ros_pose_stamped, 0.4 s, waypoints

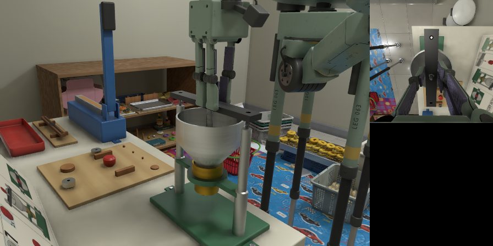R 723 99 1044, -1 0 -100, 100 -8 -1, 27. Camera 1096 428 1158, -64 -70 -31, -74 67 1
pose: {position: {x: 0.7230, y: 0.0993, z: 1.0442}, orientation: {x: -0.733, y: -0.680, z: 0.003, w: 0.003}}
gripper: {position: 0.0274}

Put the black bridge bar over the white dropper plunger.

pose: {position: {x: 0.7229, y: 0.0994, z: 1.0330}, orientation: {x: -0.733, y: -0.680, z: 0.003, w: 0.002}}
gripper: {position: 0.0139}
